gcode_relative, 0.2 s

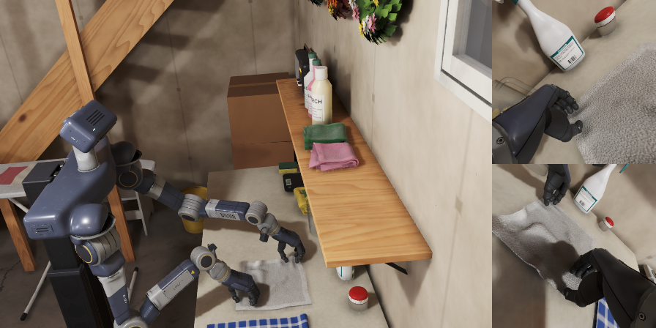R 471 -88 17, 1 0 -100, 100 7 1, 31, tips 15 23 124, 21 69 126, 4 69 125, -13 70 122, -28 72 109. L 653 98 17, 1 -1 -100, -100 9 -1, 23, tips 15 -30 123, 21 -68 125, 4 -68 125, -12 -64 122, -28 -66 109. Base. Camera 560 -1302 1170, -3 89 -46, 100 -2 -9

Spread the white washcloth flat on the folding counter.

T1 G91 G1 X-0.3 Y0.5 Z1.9 A0.0 B0.0 C0.0 S32.3
T1 M100 (thumb) -0.3 0.4 -1.0
T2 G91 G1 X0.0 Y-0.2 Z0.7 A0.0 B0.0 C0.0 S25.8
T2 M100 (thumb) 0.8 1.2 1.1
T2 M100 (index) 0.0 -1.7 1.0
